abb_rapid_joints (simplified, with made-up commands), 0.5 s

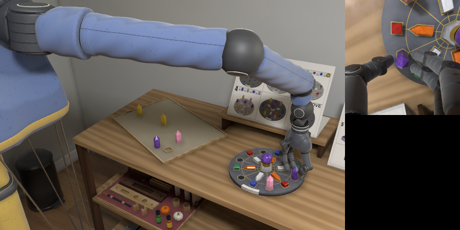R joints 81 62 -115 68 -58 7 32, 725 -741 60, -1 0 -100, 39 92 0, 33, tips 0 -28 177, 15 27 178, -15 27 178. Torso joints 902. Base. Camera -411 -1238 981, 62 62 -48, 68 -73 -7
MoveAbsJ [81.1,62.2,-115.3,68.5,-57.5,7.3,32.4], v10, fine, tool0;
g_MoveTo 32.6;
Set_thumb [0.0,-28.3,177.0];
Set_index [15.2,26.7,178.4];
Set_middle [-15.2,27.0,177.9];
Set_torso [901.9];
Set_base [0.0,0.0,0.0];

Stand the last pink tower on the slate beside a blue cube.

MoveAbsJ [81.9,62.6,-115.0,69.0,-58.4,7.2,32.3], v20, fine, tool0;
g_MoveTo 32.5;
Set_thumb [0.0,-29.0,177.0];
Set_index [15.2,27.4,178.3];
Set_middle [-15.2,26.9,177.9];
